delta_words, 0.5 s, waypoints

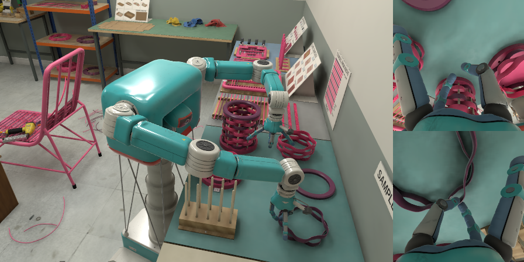R 311 841 735, 0 100 0, -100 0 6, 0, tips 0 -5 124, 96 0 108, 0 8 124, -96 0 108. L 334 755 1074, -1 100 -1, -18 -1 -98, 18, tips 0 16 123, 96 0 109, 0 -15 123, -96 0 108. Base. Camera 880, 1 54 84, 100 -2 0

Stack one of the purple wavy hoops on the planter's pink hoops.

R right 0t500527475i491500507m500464463r509500507 L right 106 down 1 away 70 ccw 1 open 1t500500500i500500500m500500499r500500500
